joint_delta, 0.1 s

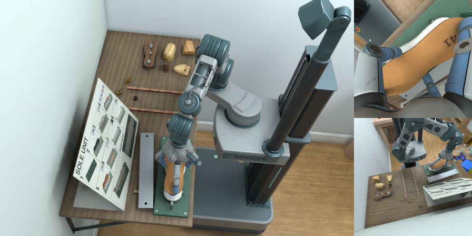R joints 35 -106 24 94 0 62 67, 331 288 90, 0 -1 -100, 100 7 0, 69, tips 0 -44 157, 114 0 146, 0 44 157, -114 0 146. Torso joints 572. Base. Camera 364 986 1357, -1 -58 -81, -100 -7 7

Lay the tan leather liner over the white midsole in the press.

R502498521514500460500485t500523493i494500504m500466487r506500504 B500500500
